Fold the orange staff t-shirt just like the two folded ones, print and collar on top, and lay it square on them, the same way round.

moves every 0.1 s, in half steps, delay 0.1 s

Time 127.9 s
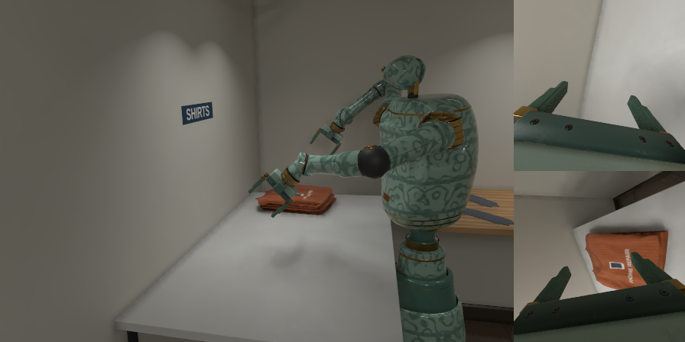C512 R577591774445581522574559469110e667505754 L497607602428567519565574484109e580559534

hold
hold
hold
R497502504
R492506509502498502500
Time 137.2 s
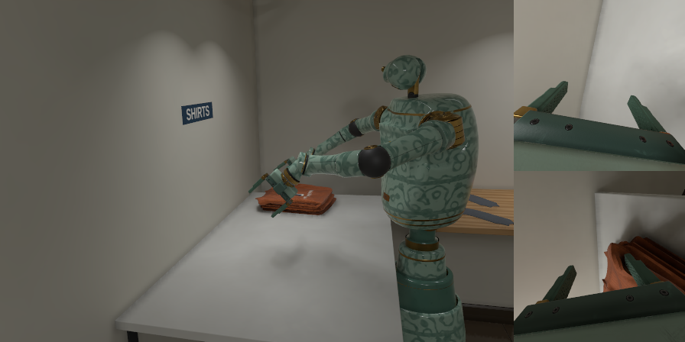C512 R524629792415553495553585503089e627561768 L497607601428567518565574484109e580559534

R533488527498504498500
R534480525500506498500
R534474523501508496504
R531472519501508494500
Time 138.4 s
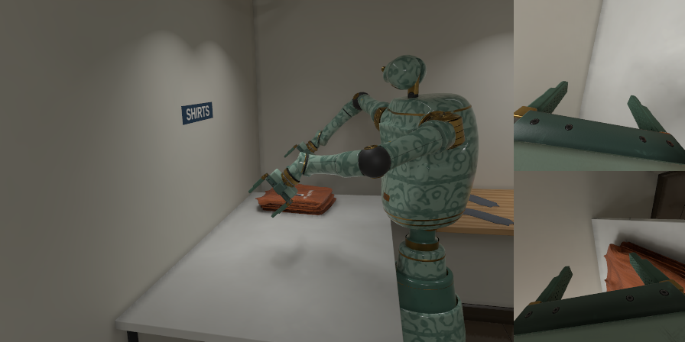C512 R543611798426567510566574491108e631523767 L497607601428567518565574484109e580559534

R524462491497510487500
R525464489497510487500
R524464484498510487500
R522466480497510487500
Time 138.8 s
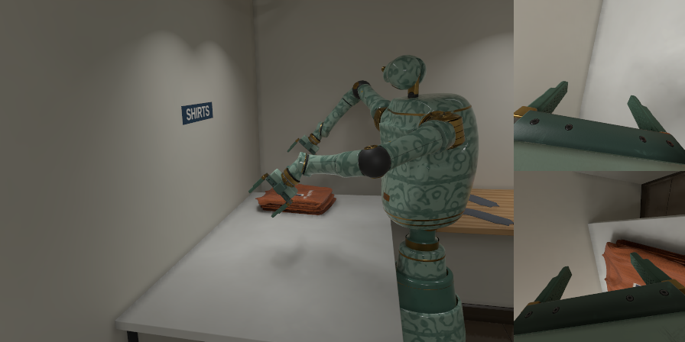C512 R549603796434574515572568484108e629509761 L497607601428567518565574484109e580559534

R523470478497508487500
R521472476497508487500
R521472476495508487500
R521472476495510487500
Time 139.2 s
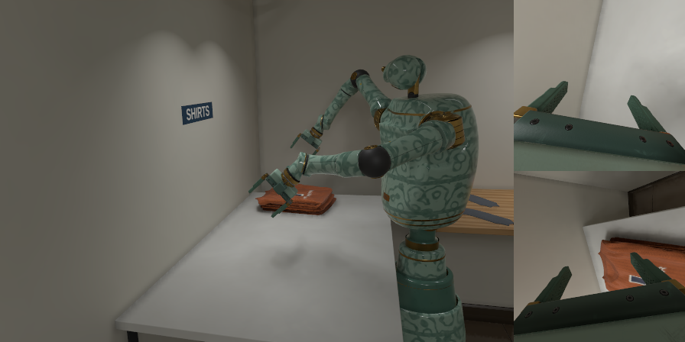C512 R554596791443580517577560477108e622496751 L497607601428567518565574484109e580559534

R521472476495510487500
R521474478497508487500
R518478481496506489500e475472454
R516484483496504491500e499482475
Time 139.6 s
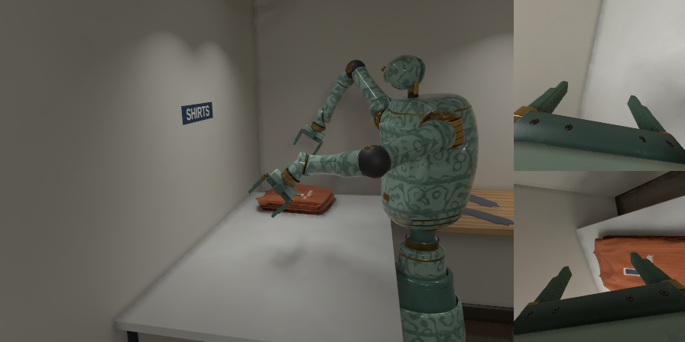C512 R558590787452586518580552470108e615488740 L497607601428567518565574484109e580559534

R513486488497504493500e518486493
R510486492499504496500e522490500
R507490495499504496500e516494501
hold
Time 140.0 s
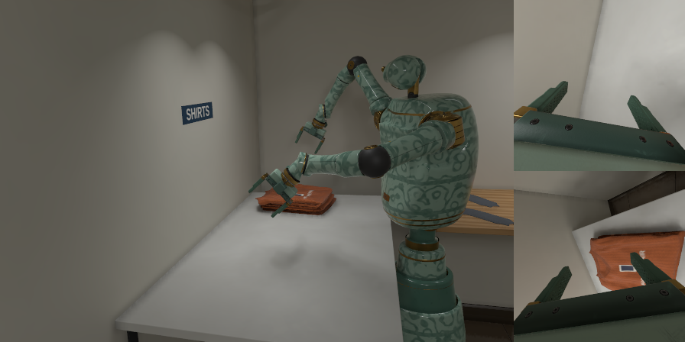C512 R561588784456588518581547466108e619486739 L497607601428567518565574484109e580559534

R500498500
hold
hold
hold
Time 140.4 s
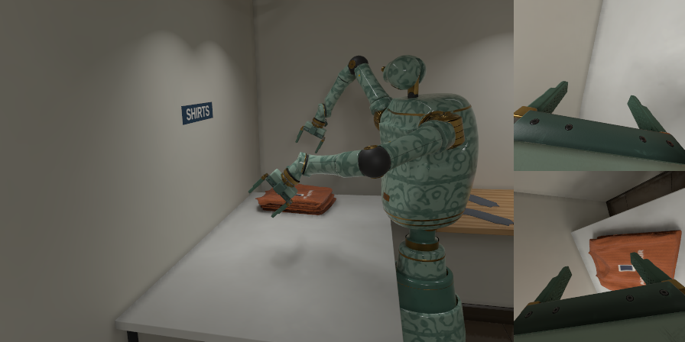C512 R561587784457588518581547465108e619486739 L497607601428567518565574484109e580559534

hold
hold
hold
hold
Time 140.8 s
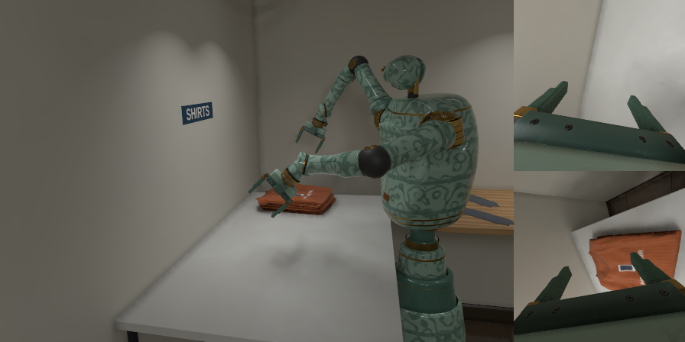C512 R561587784457588518581547465108e619486739 L497607601428567518565574484109e580559534

hold
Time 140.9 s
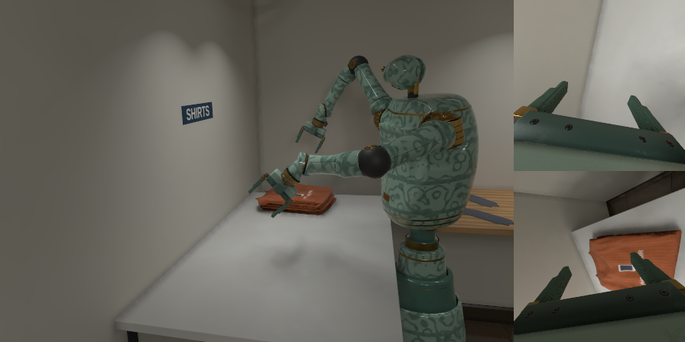C512 R561587784457588518581547465108e619486739 L497607601428567518565574484109e580559534

hold
hold
hold
hold
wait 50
done
